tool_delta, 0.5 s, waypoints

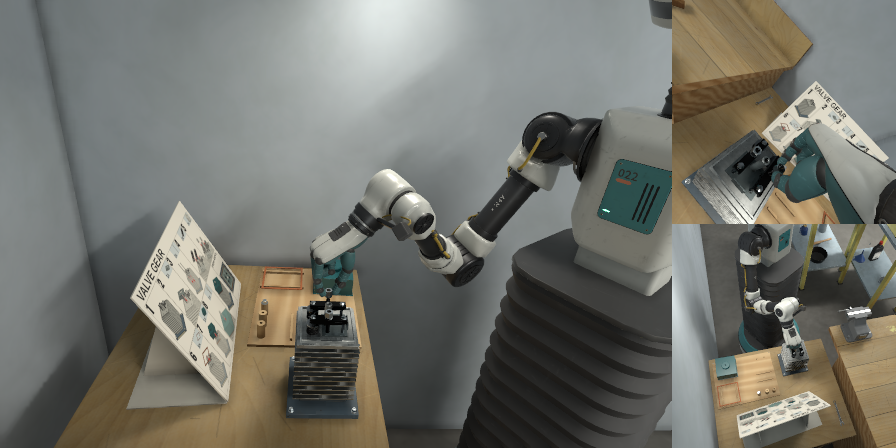R 22 467 676, -3 100 2, -95 -2 -32, 2, tips 17 35 124, 17 58 125, 7 45 63, -11 43 56, -22 42 51. Base. Camera 698, 3 43 90, 100 -8 0

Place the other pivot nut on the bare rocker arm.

R499500508499500500498t501515495i502486495m500500500r500500500l501499500
